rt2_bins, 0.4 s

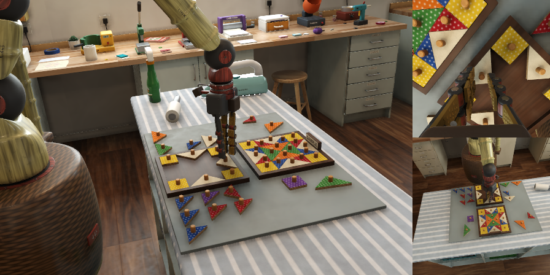R 515 265 60, 0 -1 -100, -38 -92 1, 23. Base. Camera 684 -797 597, -19 89 -42, 98 17 -7

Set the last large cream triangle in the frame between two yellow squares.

0 106 176 137 128 128 186 211 128 128 128
